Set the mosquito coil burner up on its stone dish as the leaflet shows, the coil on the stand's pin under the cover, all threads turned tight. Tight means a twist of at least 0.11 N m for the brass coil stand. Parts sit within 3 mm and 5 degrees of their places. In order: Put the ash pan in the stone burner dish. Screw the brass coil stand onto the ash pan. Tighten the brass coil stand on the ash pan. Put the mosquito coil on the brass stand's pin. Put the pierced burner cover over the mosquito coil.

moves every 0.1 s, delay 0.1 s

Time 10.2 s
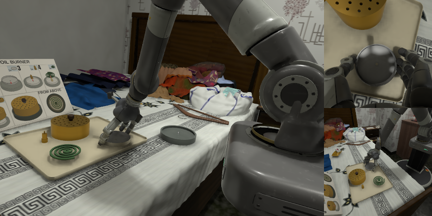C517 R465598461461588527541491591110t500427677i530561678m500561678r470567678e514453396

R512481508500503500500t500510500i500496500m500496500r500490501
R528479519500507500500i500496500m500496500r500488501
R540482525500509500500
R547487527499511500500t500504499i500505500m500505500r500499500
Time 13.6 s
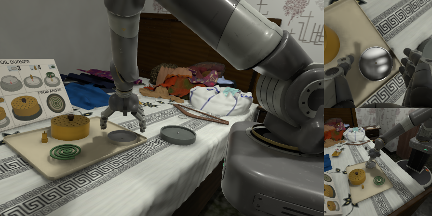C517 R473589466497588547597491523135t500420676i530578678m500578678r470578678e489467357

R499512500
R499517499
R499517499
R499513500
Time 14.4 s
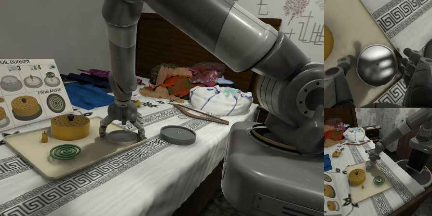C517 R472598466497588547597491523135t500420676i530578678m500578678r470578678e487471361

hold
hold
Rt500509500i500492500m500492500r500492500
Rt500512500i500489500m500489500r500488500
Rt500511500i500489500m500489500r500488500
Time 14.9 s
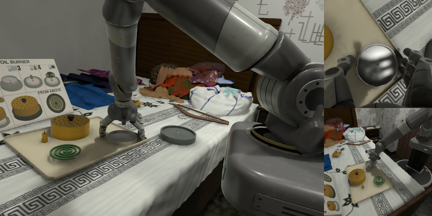C517 R472598466497588547597491523131t500421676i530576678m500576678r470576678e488470361

Rt500507500i500490500m500490500r500490500
Rt500493500i500496500m500495500r500500501
Rt500495500i500501500m500501500r500499500
Rt500500501i500501500m500501500r500498500
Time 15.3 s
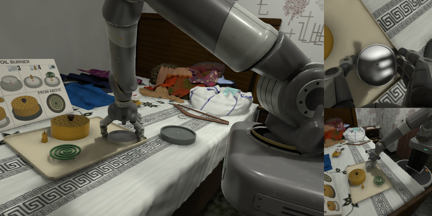C517 R473598466497588547597491523113t500428676i530563678m500563678r470569678e488471361

R500501500t500509501i500496500m500496500r500493500
Rt500511501i500494500m500494500r500492501
Rr500492501
Rt500509500i500496500m500496500r500490501
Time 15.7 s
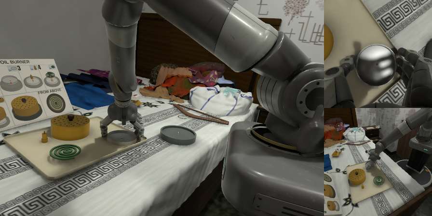C517 R473598466497588547597491523110t500428677i530561678m500561678r470568678e487471361

Rt500509500i500497500m500496500r500489501
Ri500497500r500488501
hold
hold
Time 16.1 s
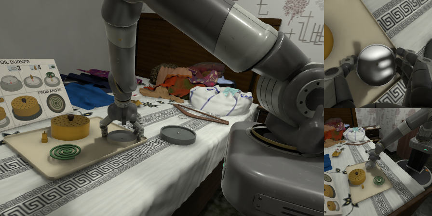C517 R473598466497588548597491523106t500429676i530557678m500558678r470568678e487471361

R500501499503499501500
R500501499505499502500m500499500r500490501
R500500499504500501500t500507501i500501500r500491501
R500498500t500506501
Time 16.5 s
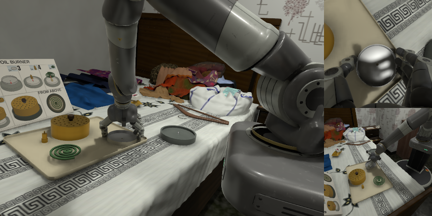C517 R473598465496586552597490524106t500430676i530556678m500558678r470569678e488470360

R500494500m500500501
R501491501t500505501i500501500m500501500r500491501
R504487503500501501500m500499500
R511482507500503500500r500490501
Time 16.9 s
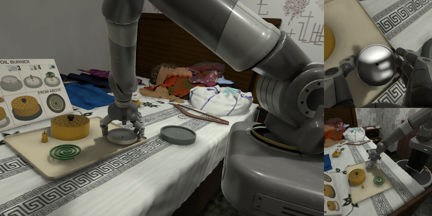C517 R473596465496585552597490523106t500429676i530557678m500559678r470569678e488469359

R527480516500506500500t500507501
R542483524500510500500
R551486529500512500500
R553489526500512500500m500499500
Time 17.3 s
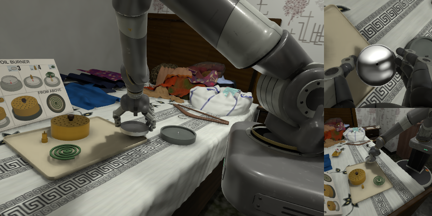C517 R487588473502585552599490512106t500429676i530557678m500558678r470568678e491465360

R554491525500513500500
R555492524500513500500
R556495522500513499500
R556497520500513499500
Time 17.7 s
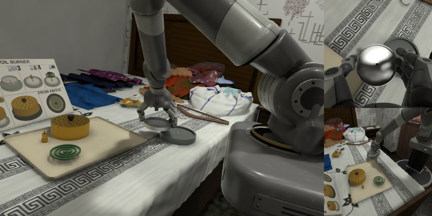C517 R512584483512585551599491493106t500429676i530557678m500558678r470568678e494463370

R551502516500512500500
R543506512500510500500
R527509507500506500500
R511511503
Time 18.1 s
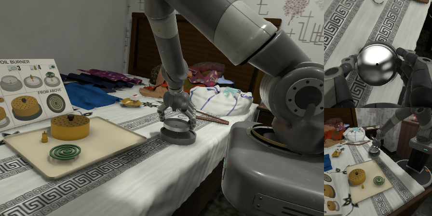C517 R534586488520585548597491476106t500429676i530557678m500558678r470568678e497463381

R503509501
R500506500500500499500
R499503500
R499501500
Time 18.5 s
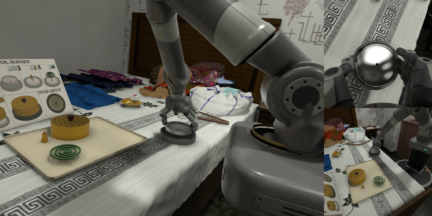C517 R535589489521585548596490476106t500429676i530557678m500558678r470568678e498464386

hold
hold
R501502500499500500500
R501504501498500501500
R501505501498500501500
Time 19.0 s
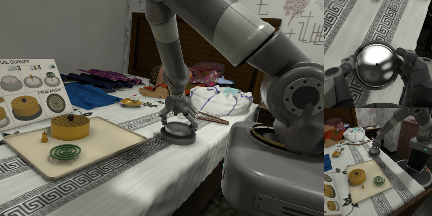C517 R535590489521586547596490476106t500429676i530557678m500558678r470568678e498465386

R501505501
R500505500499500500500
R500503500
R500501500
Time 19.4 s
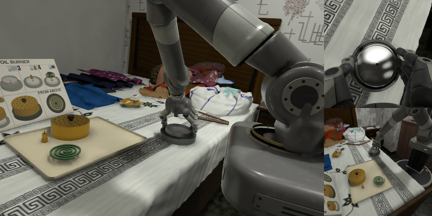C517 R535592489520587545597490476106t500429676i530557678m500558678r470568678e498466388

hold
hold
Rt500503500r500495500
R500500500t500499500m500499500r500499500
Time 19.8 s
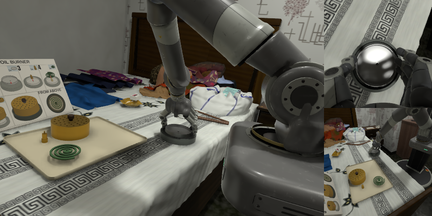C517 R535592489520587545597491476106t500429676i530557678m500558678r470568678e499465389

R500499500t500498500i500502500m500502500r500501500
R500498500t500497500i500503500m500503500r500503500
R500496500t500497500i500505500m500505500r500504500
R500494499t500493500i500515500m500515500r500509500
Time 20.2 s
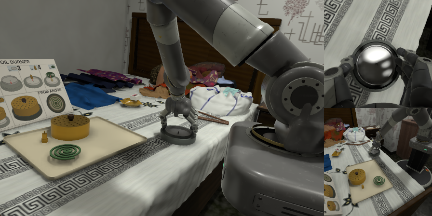C517 R535592489520587545597490476110t500426676i530559678m500560678r470570678e498465388

R500489499t500491500i500519500m500519500r500512500
R500484500t500492500r500508501
R500481500r500501500
R500479500
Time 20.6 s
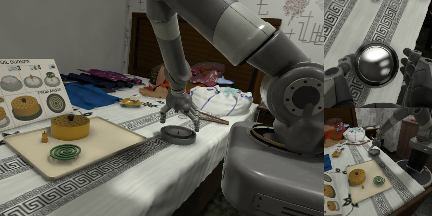C517 R535586489520587545597490476138t500417676i530578679m500578678r470582678e498464385

R501483500t500501500
R500489500
R500495501
hold
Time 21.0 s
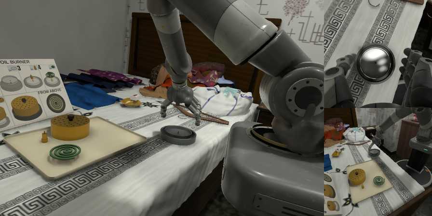C517 R535580489520587545597491476138t500418676i530579678m500579678r470579678e498462381

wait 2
Ri500501500r500501500
Rt500498500i500508498m500502500r500508499
Rt500495501i500518495m500506500r500520494
Rt500494501i500533487m500509500r500534486
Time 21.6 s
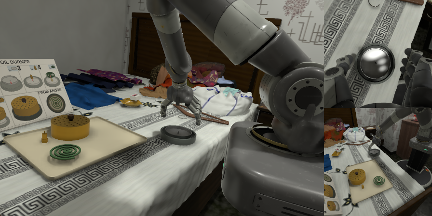C517 R535580489520587545597490476141t500417676i530584678m500581678r470584677e498462381

Rt500494501i500531485m500508500r500534483
Rt500494500i500522487m500505500r500524485
Rt500496499i500511492r500511491
Ri500507495
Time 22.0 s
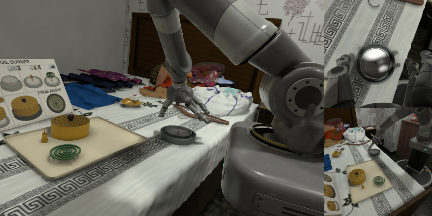C517 R535580489520587545597490476152t500408676i530618662m500591678r470622659e498462381

Ri500505496r500505496
R499498499500499500500t500504500i500503497m500495500r500505496
R491492496498494498500t500512500m500488500
R480487491495488494500t500512500m500489500
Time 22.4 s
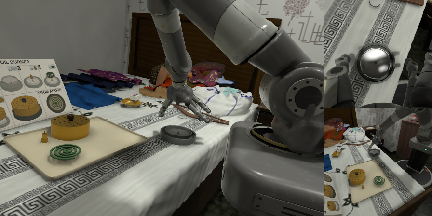C517 R535579489520587545597490478152t500410676i530624657m500587678r470623658e498462381

R464487484492478490500t500510499m500489499
R450491479489469487500t500507499m500489499
R445494477488466486500t500507500m500489500
R444496477488465487500t500506500m500488500
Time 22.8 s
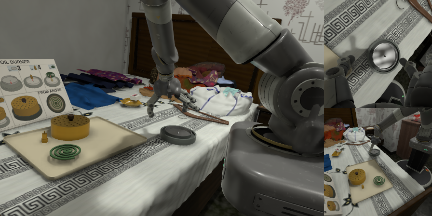C517 R517574482517590540595474517124t500423676i530624657m500571678r470625657e497460372

R444497476488464488500t500507500m500487500
R445498477488464489500t500507500m500488500
R444499477489464490500t500508499m500488500
R444499477489463491500t500509499m500488500
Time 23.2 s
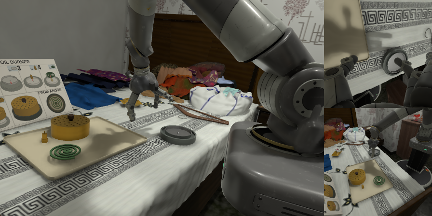C517 R491573472514594531564467569102t500431676i530624657m500556678r470625657e497457367

R444500476489463492500t500509500m500488500
R445501476489463493500t500509500m500488500
R445501476490463494500t500510500m500488500
R445501477491463495500t500510500m500488500
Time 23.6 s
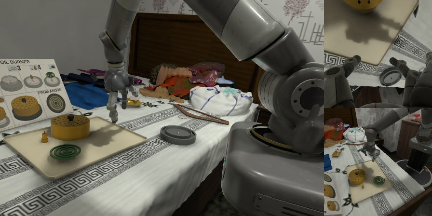C517 R466573462510597522511476597077t500441676i530624657m500542678r470625657e498457370

R445503477491462496500t500510500m500488500
R444504476491462496500t500512500m500489500
R444504476491462497500t500512500m500495500
R444505476492462498500t500512500m500496500
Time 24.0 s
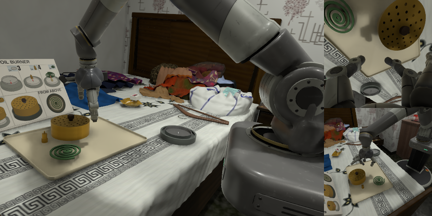C517 R440574453507599514453491588051t500453676i530624657m500528678r470625657e496462376

R445507477492462500500t500512500
R446509477492462501500t500512500
R451511480494465501500t500504500
R456514482495470502500t500505498i500499501m500490497r500498501
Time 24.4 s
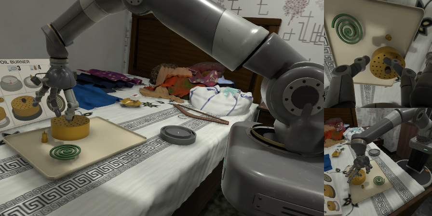C517 R413578443502600504409500542035t500467676i530624657m500525678r470625657e489479386

R468516486496478502500t500505500i500501500m500499500r500500499
R483517493497488501500m500502500r500501499
R493514498499495501500
R498510500t500504499i500497502m500494498r500498502
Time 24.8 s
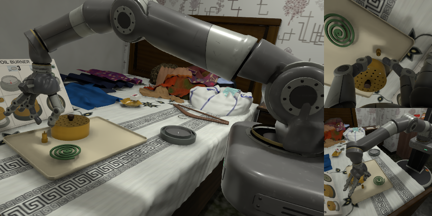C517 R404584439501600500402501521029t500471676i530626656m500523677r470625656e486491390

R499505500t500501500i500499501m500501501r500500501
Rm500502501
R500501500
hold
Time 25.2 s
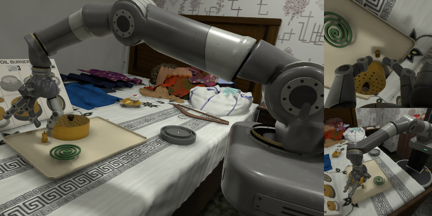C517 R404586439500600500402500520028t500473676i530625657m500524678r470624657e486492390

hold
R501507500
R502514501
R501520501
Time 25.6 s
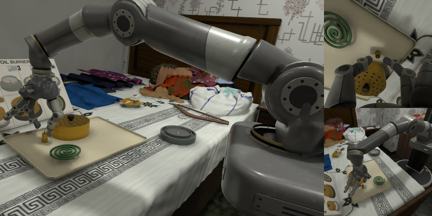C517 R404588439500600500402500520029t500473676i530625657m500525678r470624657e486492390

R501521500
R501516500
R500509500
R500505500
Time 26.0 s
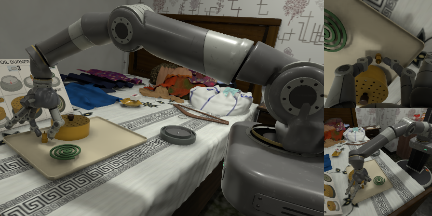C517 R404596439500600500402500520029t500473676i530625657m500525678r470624657e485496391

R500503500
hold
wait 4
Rt500505500m500495500
hold
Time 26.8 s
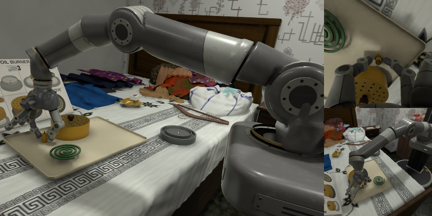C517 R404597439500600500402500520029t500473676i530625657m500525678r470624657e485497391

R499500501m500495500
Rt500505500m500495500
Rm500495500
Rt500504500m500495500
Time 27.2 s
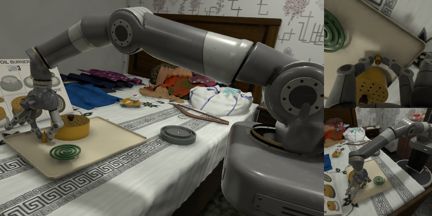C517 R404597439500600500402500520018t500478676i530625657m500519678r470624657e485498391

Rt500501500m500499500
Rt500503499i500499501m500494498r500499501
Rt500508497i500495504m500487495r500493506
Rt500511495i500491507m500482492
R501495500i500492506r500492506
